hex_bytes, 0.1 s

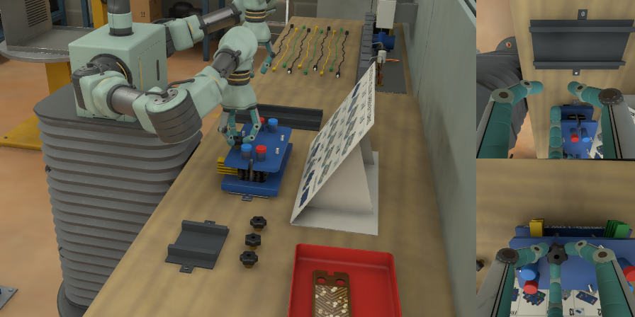R 4 586 1249, 0 100 0, 67 0 74, 27, tips 0 -20 146, 19 12 145, -19 10 145. L 53 518 1591, 0 100 0, 96 0 29, 43, tips 0 29 147, 26 -15 146, -25 -15 146. Base. Camera 692, 1 46 89, 100 -1 0

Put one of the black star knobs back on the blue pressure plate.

8018047E68018007E8E8E80077785D8A385E89976386289A800800800800800800B16800800800800800800800800800800800800
